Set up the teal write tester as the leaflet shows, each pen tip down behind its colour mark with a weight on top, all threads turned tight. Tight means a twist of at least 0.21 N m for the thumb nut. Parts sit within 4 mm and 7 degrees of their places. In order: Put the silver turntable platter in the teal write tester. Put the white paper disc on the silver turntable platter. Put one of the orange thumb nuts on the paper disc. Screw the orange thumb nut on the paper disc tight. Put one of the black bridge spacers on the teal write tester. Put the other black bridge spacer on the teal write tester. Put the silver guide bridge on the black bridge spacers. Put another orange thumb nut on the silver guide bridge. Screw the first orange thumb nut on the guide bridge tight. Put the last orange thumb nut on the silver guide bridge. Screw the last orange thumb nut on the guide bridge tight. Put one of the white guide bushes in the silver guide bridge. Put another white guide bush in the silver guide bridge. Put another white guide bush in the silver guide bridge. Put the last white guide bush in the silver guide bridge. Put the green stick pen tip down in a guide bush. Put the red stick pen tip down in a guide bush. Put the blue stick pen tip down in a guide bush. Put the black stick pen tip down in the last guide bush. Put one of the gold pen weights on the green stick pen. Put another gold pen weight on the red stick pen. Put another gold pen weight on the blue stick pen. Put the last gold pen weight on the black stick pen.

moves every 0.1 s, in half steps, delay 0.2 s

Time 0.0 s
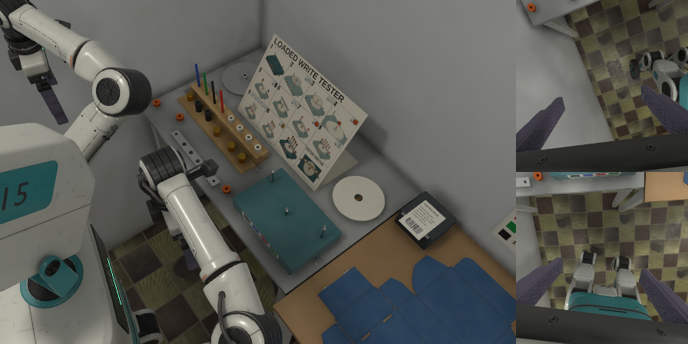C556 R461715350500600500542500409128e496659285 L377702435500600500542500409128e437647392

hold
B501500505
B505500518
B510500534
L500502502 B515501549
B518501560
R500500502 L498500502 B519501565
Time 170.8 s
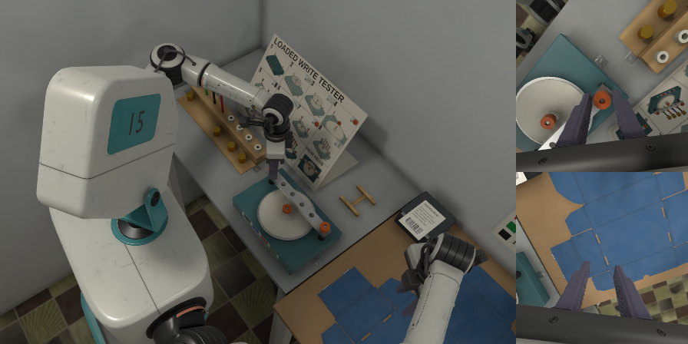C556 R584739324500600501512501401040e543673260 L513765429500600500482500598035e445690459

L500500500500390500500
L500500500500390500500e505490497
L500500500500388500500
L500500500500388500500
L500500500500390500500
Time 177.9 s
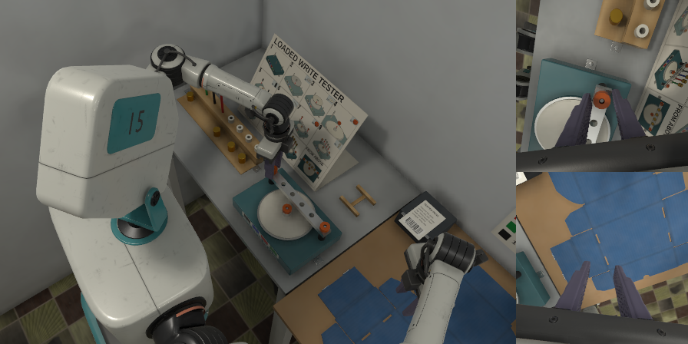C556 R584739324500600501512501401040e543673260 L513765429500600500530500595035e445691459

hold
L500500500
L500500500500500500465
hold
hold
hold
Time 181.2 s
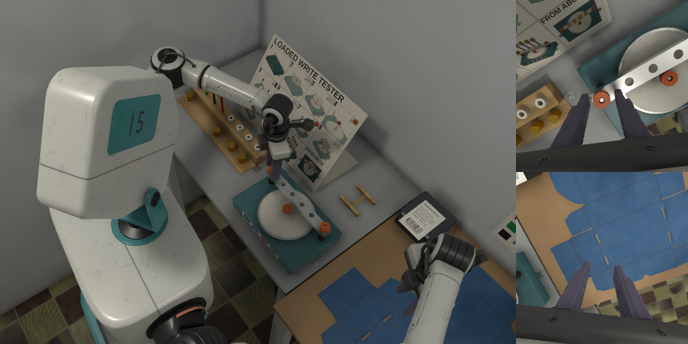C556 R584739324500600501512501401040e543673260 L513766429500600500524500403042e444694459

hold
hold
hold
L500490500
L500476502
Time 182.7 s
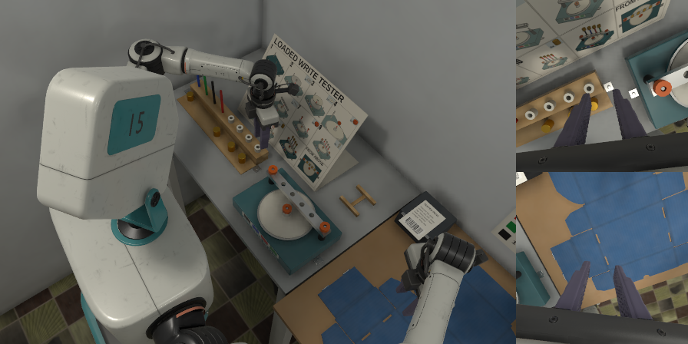C556 R584739324500600501512501401040e543673260 L504765456500600499535499406037e429694465

L495516511
hold
hold
hold
L500510498500498498500
L500522498
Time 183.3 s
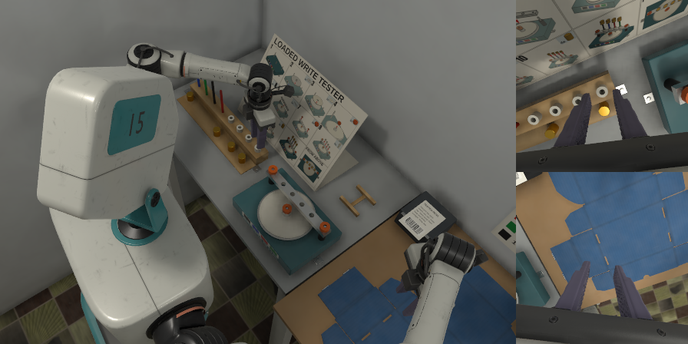C556 R584739324500600501512501401040e543673260 L502770460500600500537500407037e428696465

L500538500
L502544500
L500536500
L500520500
L500508500
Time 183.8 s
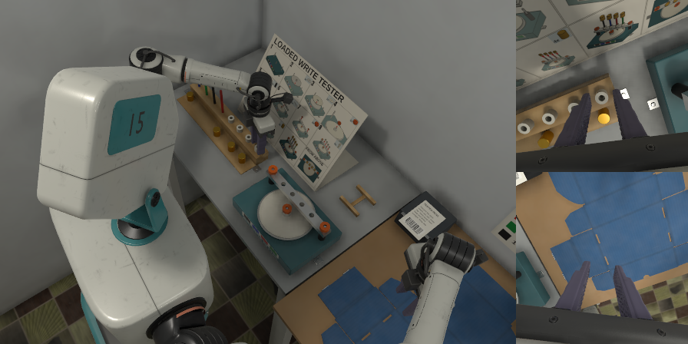C556 R584739324500600501512501401040e543673260 L503779459500600500538500407037e428700465

L500504500
hold
L500500500500502500463
hold
hold
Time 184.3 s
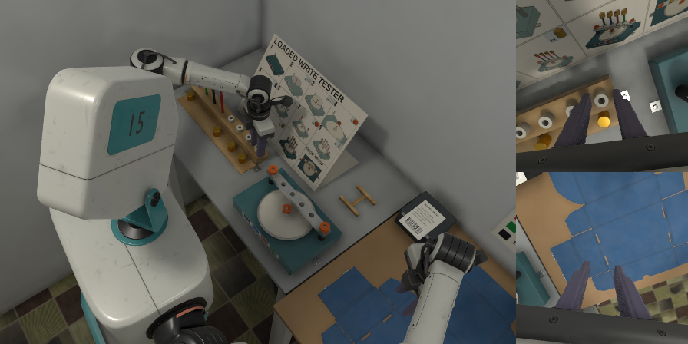C556 R584739324500600501512501401040e543673260 L503780459500600500537500407037e428700465

hold
hold
hold
hold
hold
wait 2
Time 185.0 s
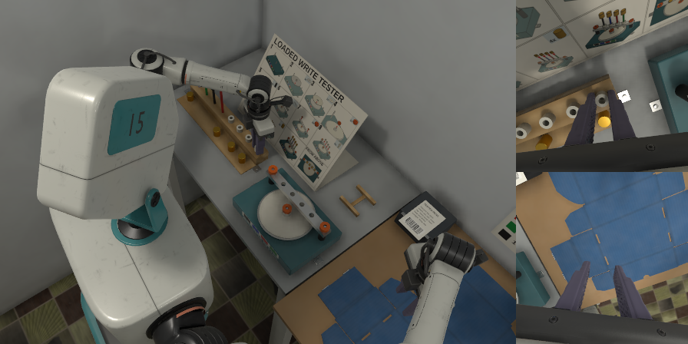C556 R584739324500600501512501401040e543673260 L503780459500600500537500407020e428700465

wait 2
L500488500
L500474500
L500452500
L500434498
L507422487e507462497
L516422473
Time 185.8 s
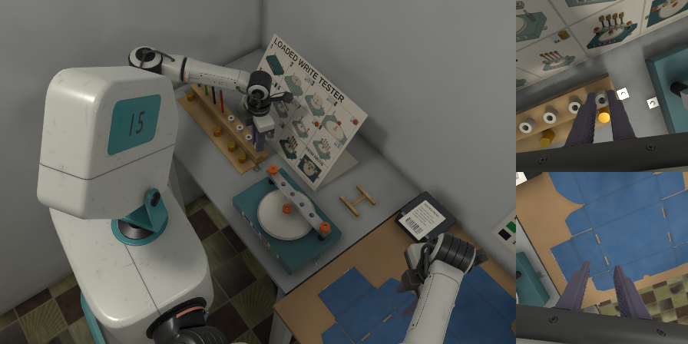C556 R584739324500600501512501401040e543673260 L503772460501600500537500407020e427697465

L530432447
L542444425
L548452415
L551458411
L553470412
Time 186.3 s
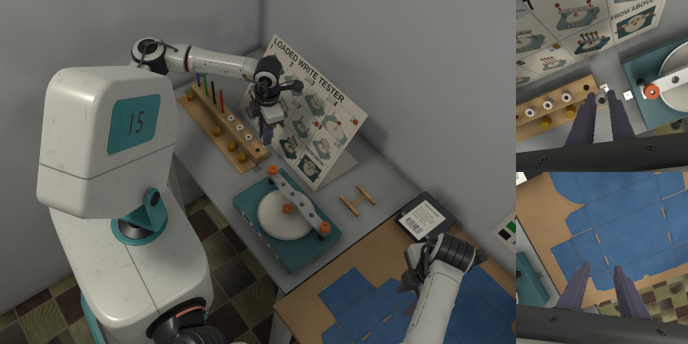C556 R584739324500600501512500401040e543673260 L510754446500600500537500407020e438688461

L554480408
L554490406
L555498404500500498500e569486448
L555502404
L556500406
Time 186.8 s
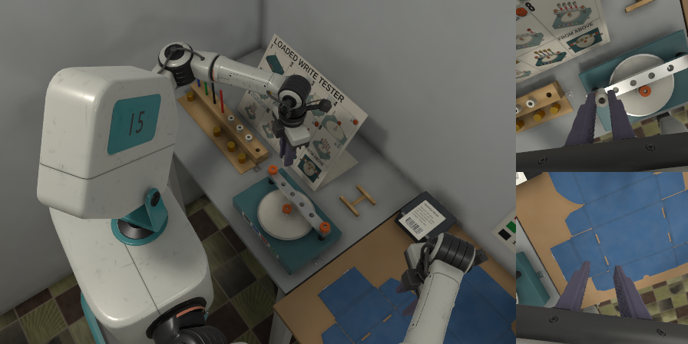C556 R584739324500600500512500401040e543673260 L525748421500600500537500407020e458685449

L553500410
L550500415
L537500437
L523500460
L510500482
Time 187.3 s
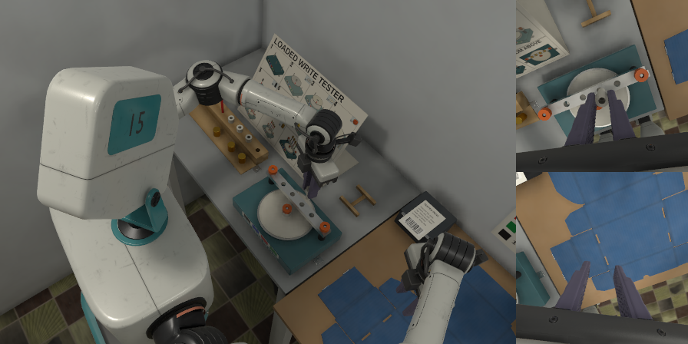C556 R584739324500600501512501401040e543673260 L539748397500600500537500407020e474684432

hold
hold
hold
hold
L498508502
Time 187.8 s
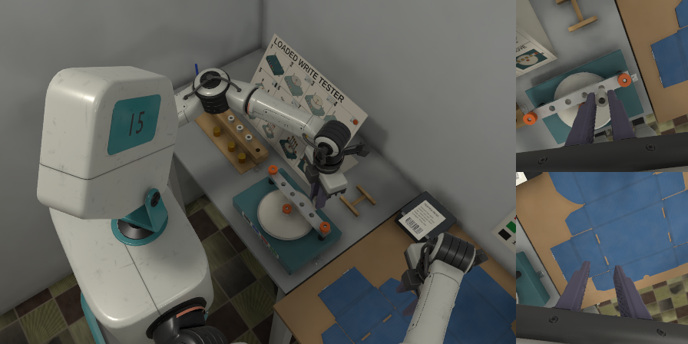C556 R584739324500600501512501401040e543673260 L541748393501600500537500407020e475684430

L496516501
L494530499
L492540498
L494540499
L498534502
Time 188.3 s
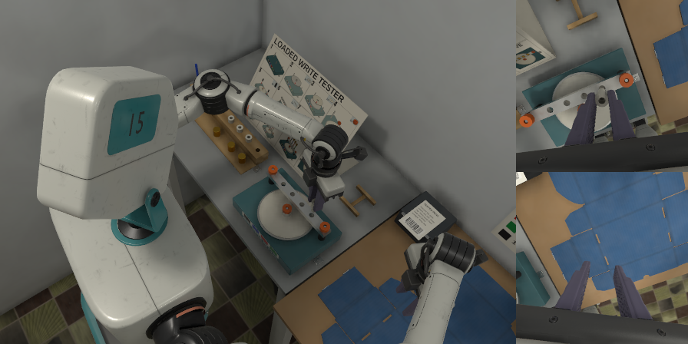C556 R584739324500600501512501401040e543673260 L540754393501600500537500407020e475687431

L500532500
L500532500
L500538502
L500546502
L500554502
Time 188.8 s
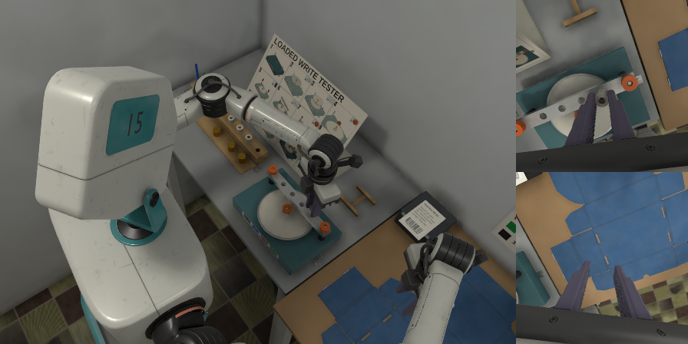C556 R583739324500600501512501401040e543673260 L540760393502600500537499407020e475690432

L500556500
L500548502
L498540502
hold
hold
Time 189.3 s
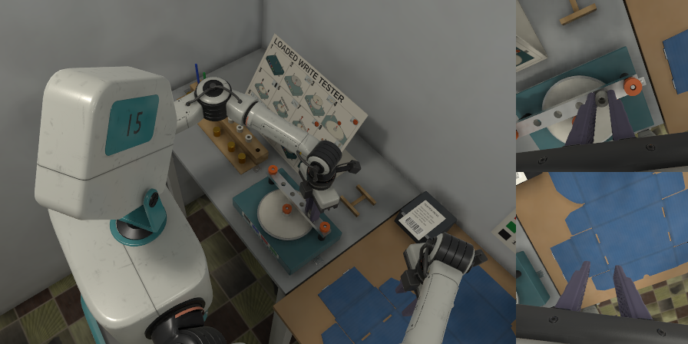C556 R583739324500600501512501401040e543673260 L540765393502600500537499407019e475693432

L500522502
L498512502
L498504502
L498498500
L500496500
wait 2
